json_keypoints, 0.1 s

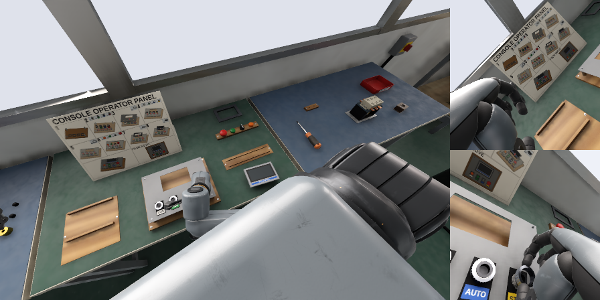R 355 -78 68, 1 -2 -100, 87 -50 1, 13, tips 17 26 107, 26 66 109, 6 45 66, -13 42 58. L 419 393 291, 0 0 -100, -91 42 0, 19, tips 18 -21 108, 26 -70 109, 6 -44 75, -13 -40 67. Base. Head -33 57. Camera 109 -37 715, 45 -29 -84, -54 -84 0
{"right": {"points": [354.7, -75.6, 188.0, 341.1, -69.4, 67.7, 369.8, -86.0, 68.2], "thumb": [17.3, 25.6, 107.5], "index": [25.7, 65.9, 108.9], "middle": [5.6, 44.7, 65.8], "ring": [-13.4, 41.7, 57.7]}, "left": {"points": [419.5, 393.0, 410.6, 401.7, 401.2, 290.6, 437.2, 385.0, 290.6], "thumb": [17.8, -21.5, 108.1], "index": [26.1, -70.4, 108.7], "middle": [5.6, -43.6, 74.6], "ring": [-13.1, -40.4, 66.6]}, "base": [0.0, 0.0, 0.000], "head": [-0.570, 1.000]}

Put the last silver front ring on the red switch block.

{"right": {"points": [353.1, -74.4, 185.8, 341.7, -69.6, 65.5, 367.4, -84.4, 66.1], "thumb": [17.4, 27.2, 106.1], "index": [25.7, 61.8, 107.4], "middle": [5.6, 44.7, 65.7], "ring": [-13.3, 41.8, 57.6]}, "left": {"points": [419.5, 393.0, 410.6, 401.5, 401.3, 290.6, 437.4, 384.9, 290.6], "thumb": [18.3, -21.6, 108.1], "index": [26.2, -70.3, 108.7], "middle": [5.6, -44.0, 74.3], "ring": [-13.2, -40.4, 66.7]}, "head": [-0.569, 1.000]}
